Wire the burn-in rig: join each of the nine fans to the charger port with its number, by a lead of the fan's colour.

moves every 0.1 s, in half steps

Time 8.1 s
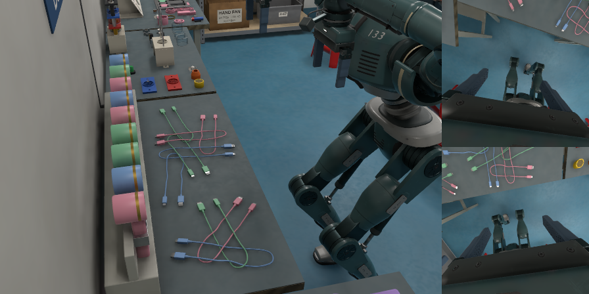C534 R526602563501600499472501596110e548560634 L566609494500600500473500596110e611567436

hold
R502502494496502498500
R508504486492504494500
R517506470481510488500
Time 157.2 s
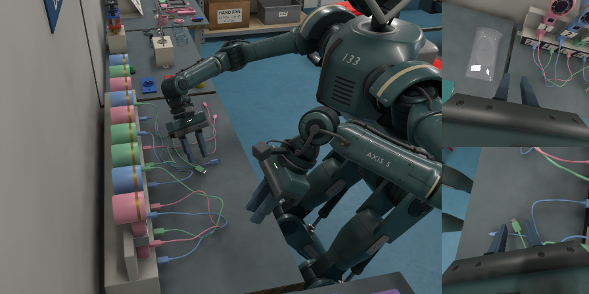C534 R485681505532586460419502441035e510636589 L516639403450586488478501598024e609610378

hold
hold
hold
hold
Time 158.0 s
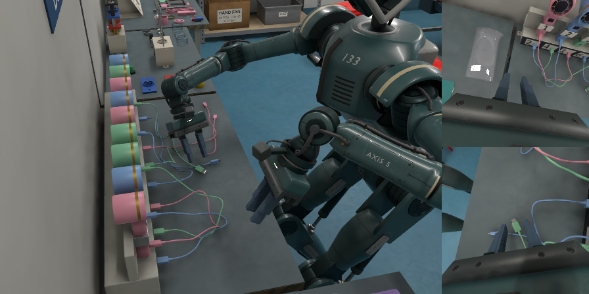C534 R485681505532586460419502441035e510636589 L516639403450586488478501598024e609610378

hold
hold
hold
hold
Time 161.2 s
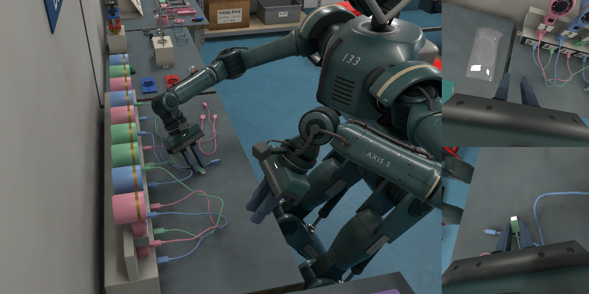C534 R485690505545585471426516435016e509638579 L516639403450586488478501598024e609610378

R500508500486500515500e510504537
R500508500488500516500
R498508500491500512500
R498508500494500507500
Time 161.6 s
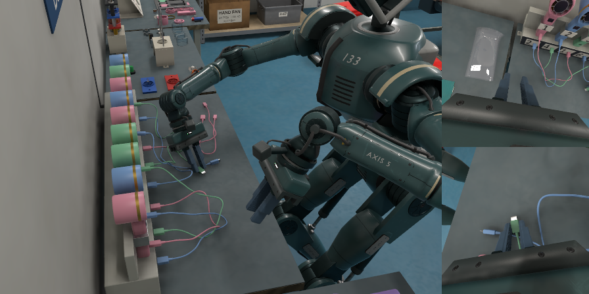C534 R486691505536586464425503434017e510639586 L516639403450586488478501598024e609610378

hold
hold
R498506500500500500492
R498504500500500500492
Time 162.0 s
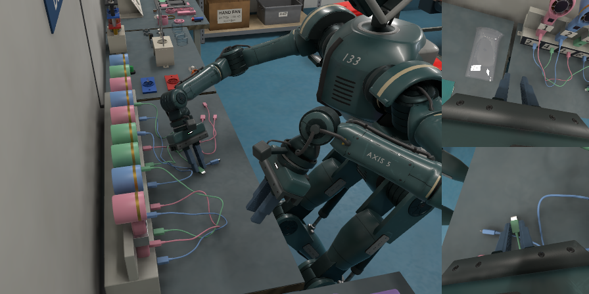C534 R486691505535586462425502433016e511639586 L516639403450586488478501598024e609610378

R498504500502500500492
hold
hold
hold
hold
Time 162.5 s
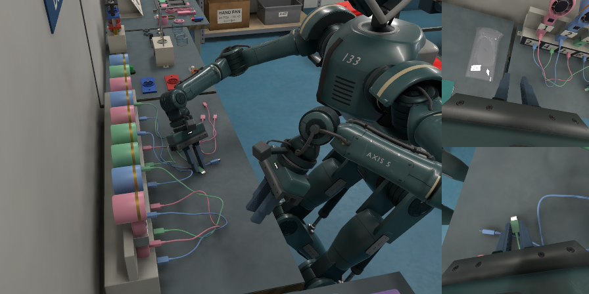C534 R486691505536586463426502433016e511639586 L516639403450586488478501598024e609610378

R498484500500508500500
R496462501500518500500
R493430503500526502500
R492412506500532500500
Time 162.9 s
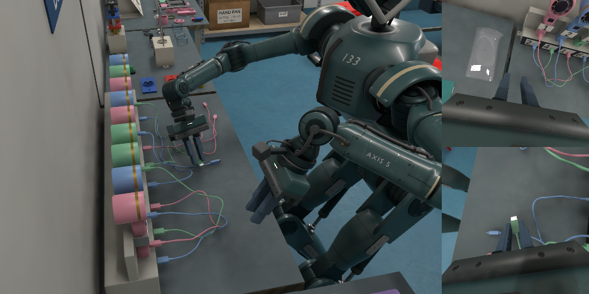C534 R485681506529586459417502444016e511637590 L516639403450586488478501598024e609610378

R486404517500540500500
R480412532500546500500e508460553
R466440558498550500500e520466566
R455470582498552498500
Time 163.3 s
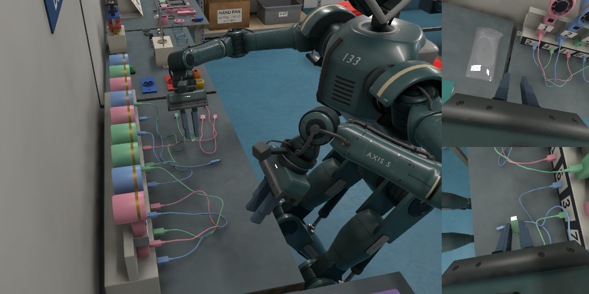C534 R479666514514586451403501475016e513629601 L516639403450586488478501598024e609610378

R446492594500552498500
R445498598500552500500
R445502598500550500500
R446502601500550500500
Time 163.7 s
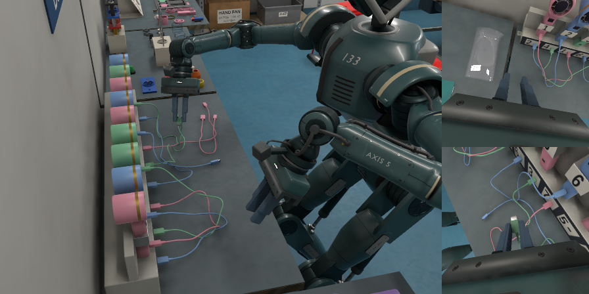C534 R468666535496586450401502512016e521627615 L516639403450586488478501598024e609610378

R446502601502550500500
R446502601502552500500e535478543
R447500599502552500500
R446500601500550502500
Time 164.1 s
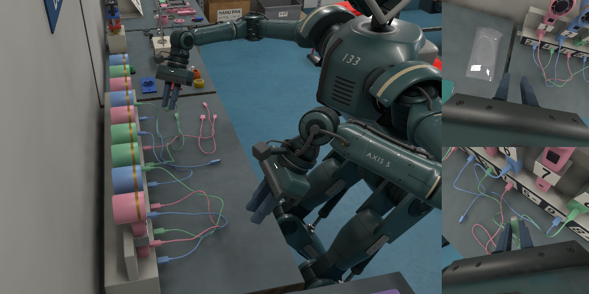C534 R457666555477587456412501547016e529623624 L516639403450586488478501598024e609610378

R448500601500550502500
R448502603502550500500
R448500603502550500500
R448502601500550500500
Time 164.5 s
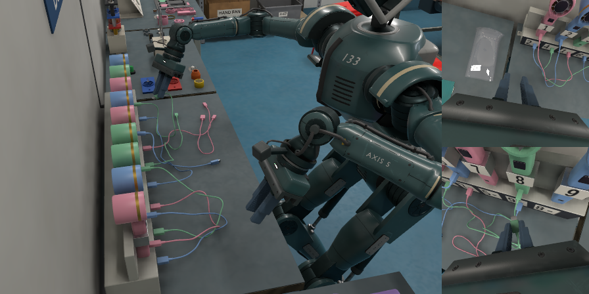C534 R446666577463587468434500575016e533622628 L516639403450586488478501598024e609610378

R453508590500548500500
R459520571500544500500
R467534546502536502500
R474546525502530502500
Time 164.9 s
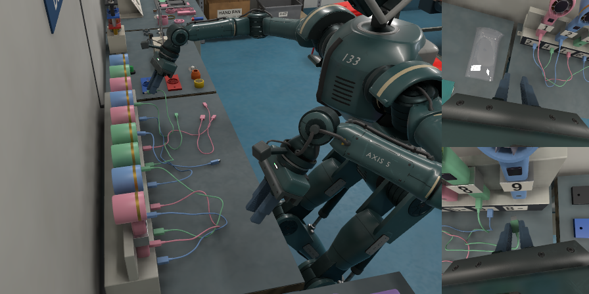C534 R438671590454587480459499591016e533622628 L516639403450586488478501598024e609610378

R479554510500526502500
R484554500500522502500e487512487
R486550497500518500500
R488540497500514500500
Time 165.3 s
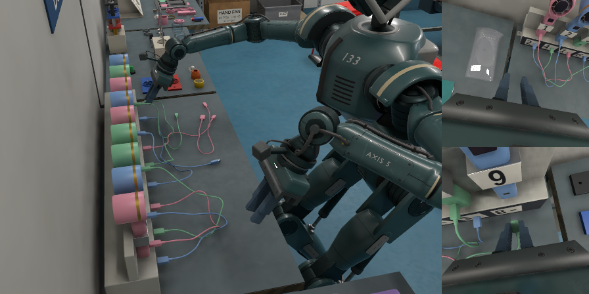C534 R435682590451587488474499597016e531625625 L516639403450586488478501598024e609610378

R492526498500510500500
hold
hold
hold
hold
